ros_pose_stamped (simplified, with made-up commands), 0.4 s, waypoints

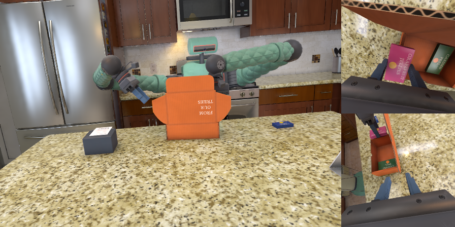R 901 -260 1111, -1 64 -77, 100 0 -1, 40. L 821 56 1028, 0 0 -100, 1 -100 0, 55. Base. Camera 1951 -4 1307, -96 -14 -24, -12 99 -8
right_pose: {position: {x: 0.9013, y: -0.2599, z: 1.1111}, orientation: {x: -0.665, y: -0.663, z: -0.238, w: 0.246}}
right_gripper: {position: 0.0400}
left_pose: {position: {x: 0.8206, y: 0.0560, z: 1.0283}, orientation: {x: -1.000, y: -0.003, z: 0.001, w: 0.000}}
left_gripper: {position: 0.0553}
base: {forward: 0.0000, left: 0.0000, turn_left: 0.000}

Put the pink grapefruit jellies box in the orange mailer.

right_pose: {position: {x: 0.9009, y: -0.2596, z: 1.1120}, orientation: {x: -0.665, y: -0.664, z: -0.238, w: 0.246}}
left_pose: {position: {x: 0.8292, y: 0.0002, z: 1.0166}, orientation: {x: -1.000, y: -0.005, z: 0.000, w: -0.002}}
left_gripper: {position: 0.0543}
base: {forward: -0.0001, left: 0.0002, turn_left: 0.001}
